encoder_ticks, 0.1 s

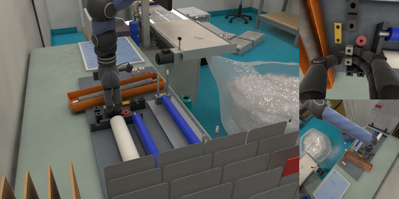R joints 85 59 -115 70 -62 4 23, 763 -710 905, -1 -6 -100, 17 98 -6, 14, tips 0 -19 176, 15 18 178, -15 18 177. Torso joints 906. Base. Camera 1008 55 1442, -39 -74 -54, -88 47 -2
3015,2724,737,2847,1341,2090,2306,14,0,-19,176,15,18,178,-15,18,177,906,0,0,2048

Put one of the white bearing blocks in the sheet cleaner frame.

3044,2741,742,2896,1312,2074,2330,0,0,-6,170,15,9,174,-15,8,174,905,0,0,2048
